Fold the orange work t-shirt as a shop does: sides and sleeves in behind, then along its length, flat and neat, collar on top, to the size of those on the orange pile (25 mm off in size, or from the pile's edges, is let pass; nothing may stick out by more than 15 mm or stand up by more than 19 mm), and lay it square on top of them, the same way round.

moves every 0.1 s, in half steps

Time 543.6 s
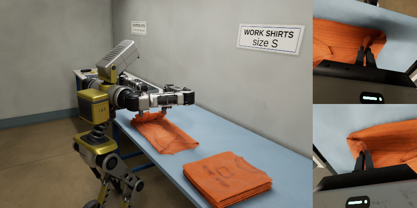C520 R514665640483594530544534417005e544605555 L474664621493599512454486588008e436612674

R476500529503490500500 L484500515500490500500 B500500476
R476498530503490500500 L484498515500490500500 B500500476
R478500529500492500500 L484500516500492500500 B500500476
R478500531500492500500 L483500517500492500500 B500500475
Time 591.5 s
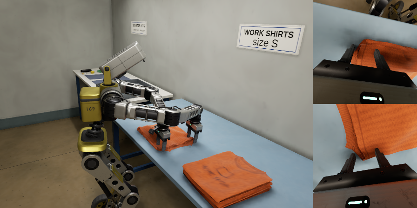C520 R559682572495599509454490588057e519617510 L509682546495599510454489588057e493618610

R500504500 L500504500
R500506500 L500506500
R498508500 L500506502
R498510502 L500506502
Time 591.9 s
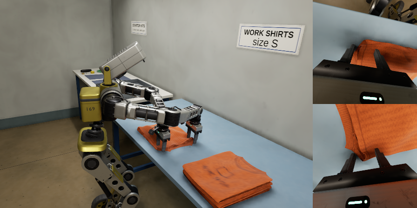C520 R559684572495599509454490588057e519617510 L509684546495599510454489588057e492619610

R500510502 L500506500
R500510500 L500506500
R500510500
hold
L500504500
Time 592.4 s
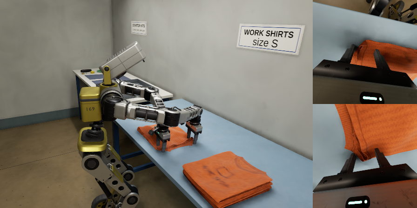C520 R559684572495599510454489588057e519618510 L509684546495599510454489588057e492619610

R498510500 L500506500
hold
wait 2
R500510502500500500497 L500504502500500500497
R497510504 L499504504
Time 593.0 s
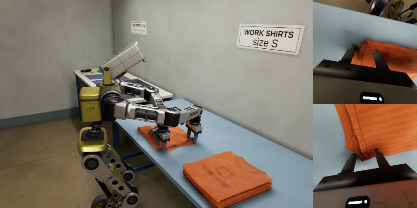C520 R559684572495599510454488588054e519618510 L509684546495599510454488588054e492619609

R497510504500500500497 L497504506500500502497
R497508504 L497504506
R496508503500500502497 L497506506500500502497
R495508505 L497504506502500500500
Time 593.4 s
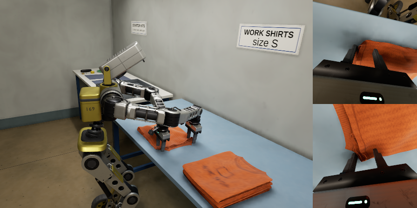C520 R558684573494599511454487588048e519618510 L508684547494599511455488588048e493619610

R495508505500500502497 L497504506502500500497
R495508505 L497504508
R495510505502500500497 L497504508502500502497
R495508507 L497504508
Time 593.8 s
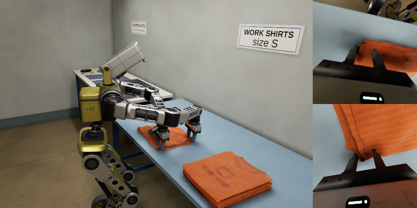C520 R557684574494599513454486588042e519618510 L508684549493599512455486588042e493619611

R495508505502500502497 L497506506502500502497
R495508507 L497506508502500502500
R495508505502500502497 L497506506502500502497
R495508505502500502500 L497506508504500503500
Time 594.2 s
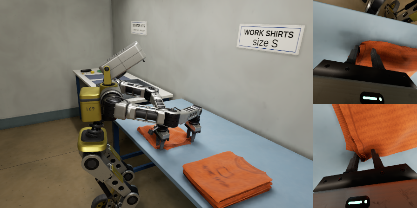C520 R557684576493599514455484588036e519619510 L507684550492599514455484588037e493619611

R495508505502500502497 L497506508504500503497
R495508507504498503500 L495506507504500503500
R497508506504498503497 L497506506504500503497
L497506504
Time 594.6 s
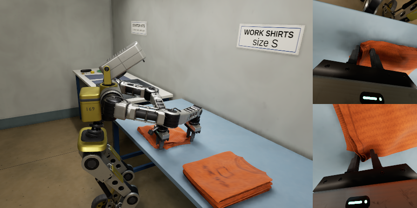C520 R556684577491598517454481587031e519619510 L507684551491598517455481587032e493619610

R498508502498500500497 L498506502500500500497
R498510502
R500510500500500500497 L500508500500500500497
L500508500
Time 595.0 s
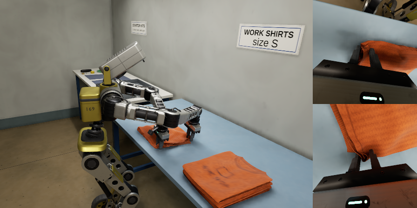C520 R556684577491598517454481587027e519619510 L506684551491598517455481587028e493619610

R500510498498502502497 L500506500500500500497
hold
R500510498498500500497 L500508500498500502497
hold
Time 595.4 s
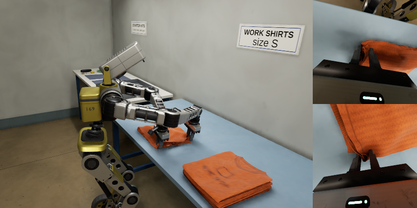C520 R556684577491598517454481587024e519619511 L506684551490598517455480587024e493619610

R501510496498500500497 L500508498498500500497
hold
R501510496498500500497 L500508498498500500497
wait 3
R500510498498500500497 L500508498500500500497
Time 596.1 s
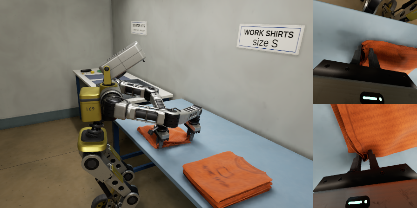C520 R556684577491598517454481587021e519619510 L506684551491598517455481587021e493619611

hold
R501510496500500500497 L500508498498502500497
hold
R503512496498500500497 L500508500498500500497
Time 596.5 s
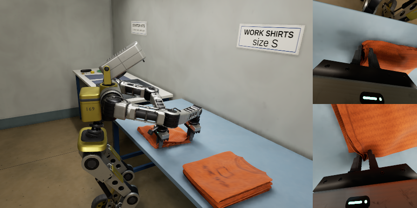C520 R556684577491598517454480587020e519619510 L506684551491598517455481587020e493619610

hold
R500510498498502500497 L500508498498500502497
hold
R501512496498500500497 L500508500500500500500
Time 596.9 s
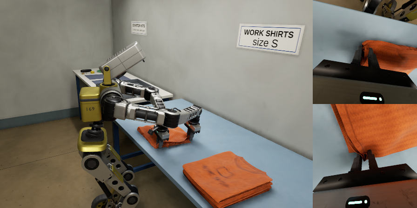C520 R556684577491598517455481587018e519619510 L506684551491598517455481587018e493619611

hold
L500508498498500500497
R503512496498500502491 L500508498498500500491
R503512496498500502491 L500508500500500500491
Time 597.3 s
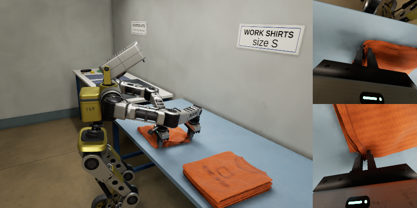C520 R556684577491598517454481587013e519619510 L506684551491598517455481587013e493619611

R501512496498500500494 L500510500500500502493
R500512498498500500493 L500510500500500502494
R501514496498500500495 L500510500498500500495
R501514496498500500495 L500510500498500500495
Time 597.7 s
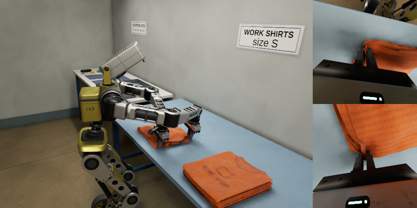C520 R556684577491598517454480587010e519619510 L506684551491598517455481587009e493619610

R503514496498500500495 L500510500500500500495
R503514496498500500495
hold
hold
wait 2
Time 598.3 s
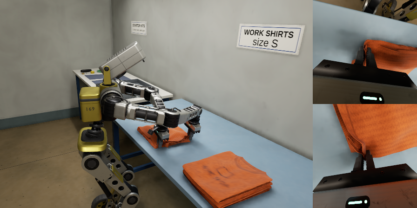C520 R556684577491598517454480587009e519619510 L506684551491598517455481587009e493619610

R501508496496502499500 L498506502498500500500
R500502498 L498500502496500499500
R500496500496500497500 L500494502496500499500
R500490502494500497500 L498488502496500499500
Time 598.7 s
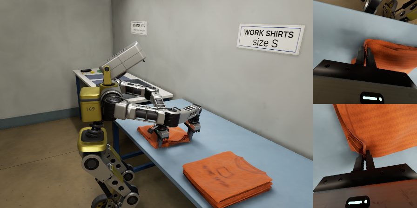C520 R556682577492599515455483587008e519618510 L506682551492598515455483588007e493619612

R500484502494500497500 L497482504494500499500
R497478504496500497500 L497480504494500499500
R497476504496500497500 L497478504496500499500
R500476502496500497500 L497476504496500497500
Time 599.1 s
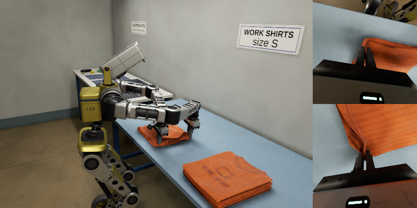C520 R555678578494599511455487588008e520615511 L506677552493599512455486588006e494617615

R497476504496500499500 L497476504494500497500
R497476504496500499500 L497478504
R497478504496500497500 L500480502496500499500
R497482504496500497500 L498480502496500499500
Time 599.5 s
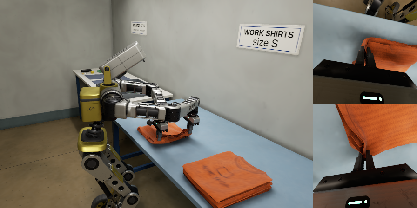C520 R555673579495600508455490589008e520612512 L505673553494599508455490589006e494615619

R499484504 L498484502
R499486504496500499500 L500486502498500498500
hold
hold
